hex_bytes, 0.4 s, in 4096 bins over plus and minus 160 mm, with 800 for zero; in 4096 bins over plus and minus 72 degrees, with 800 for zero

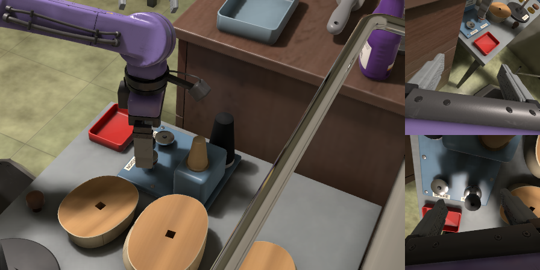R -50 755 787, 1 100 0, -8 0 -100, 94. L -69 679 1100, 8 56 -82, -97 -14 -20, 94. Camera 838, 4 68 73, 100 -6 0

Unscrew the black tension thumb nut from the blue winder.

8017FA818800800800000800800800800800800000
